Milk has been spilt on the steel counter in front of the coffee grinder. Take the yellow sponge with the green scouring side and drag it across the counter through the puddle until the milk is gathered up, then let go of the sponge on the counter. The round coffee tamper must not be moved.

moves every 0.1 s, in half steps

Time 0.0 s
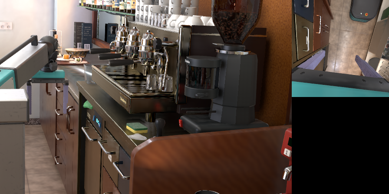C512 R406622718500600500405500470128e402557694

R500500500500500500460
R507498498500500500460
R517492493500498500460
R538484483
R559478476500496500460
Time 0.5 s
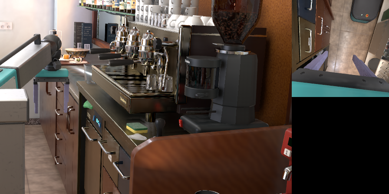C512 R412620716500600500405500469094e406556692

R579472468500494500475
R591468464500494500500
R599466460500494500500
R601468459500494500500
R603472460
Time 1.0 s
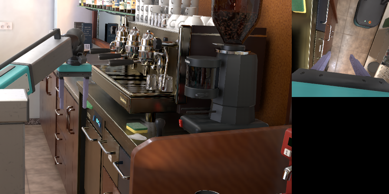C512 R437612706499600500407499463080e427549683

R603472460499496497500
R603474460499494497500
R601476459498494499500
R603480460500496500500
R603482460500496500500
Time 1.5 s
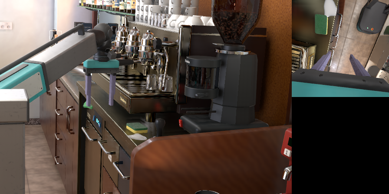C512 R464606695499600500409499459080e451543674

R604484458
R604488458499498497500
R601492459
R595496463501498498500
R581498469
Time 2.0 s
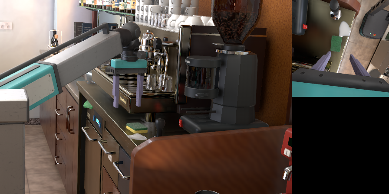C512 R490603684500600500409500458080e474541665

R559500476
R537500485
R520500492
R510500497
hold
